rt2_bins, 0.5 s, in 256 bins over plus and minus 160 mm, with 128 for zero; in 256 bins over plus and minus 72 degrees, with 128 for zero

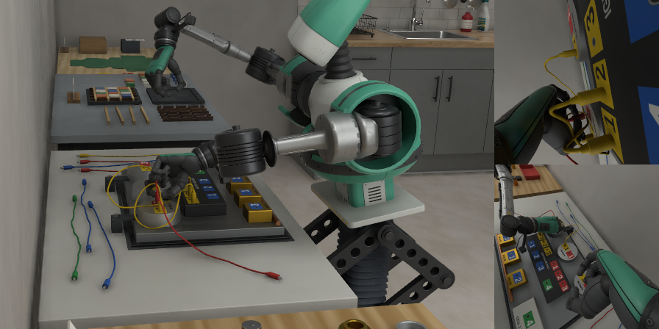R 396 -371 264, -40 15 -90, 76 61 -24, 11, tips 17 28 107, 17 66 108, 6 43 74, -10 40 66, -21 39 60. L 490 -57 84, 58 62 -53, -75 66 -5, 1, tips 18 -34 106, 19 -56 108, 6 -44 64, -10 -43 57, -22 -41 52. Base. Camera 705 1623 680, -24 -93 -29, -97 24 4

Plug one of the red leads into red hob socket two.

0 128 128 128 128 128 128 225 128 128 128 128 128 128 128 128 128 128 128 128 128 128 128 128 128 127 128 128 128 254 127 126 126 128 130 127 128 127 128 128 128 128 129 127 127 128 128 128
